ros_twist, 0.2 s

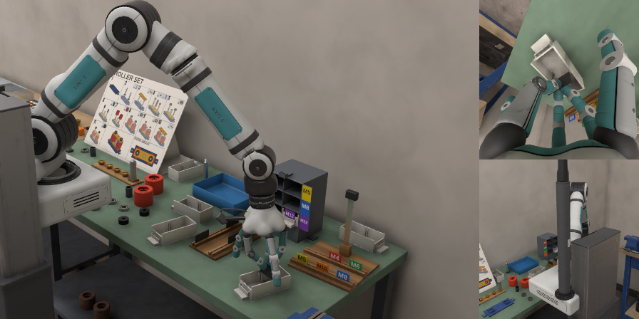R 324 -486 71, 1 -14 -99, 96 -28 5, 0, tips 0 -7 145, 90 -29 145, 6 6 147, -6 6 147, -90 -30 144. Base. Camera -656 -1261 852, 69 61 -38, 68 -73 4

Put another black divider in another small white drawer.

twist: {linear: {x: 0.003, y: 0.009, z: -0.001}, angular: {x: 0.07, y: -0.03, z: 0.00}}
gripper: {position: 0.000}
thumb: {thumb_x: 0.000, thumb_y: 0.000, thumb_z: 0.000}
index: {index_x: 0.000, index_y: 0.000, index_z: 0.000}
middle: {middle_x: 0.000, middle_y: 0.000, middle_z: 0.000}
ring: {ring_x: 0.000, ring_y: 0.000, ring_z: 0.000}
little: {little_x: 0.005, little_y: 0.005, little_z: 0.002}
cmd_vel: {linear: {x: 0.000, y: 0.000}, angular: {z: 0.00}}
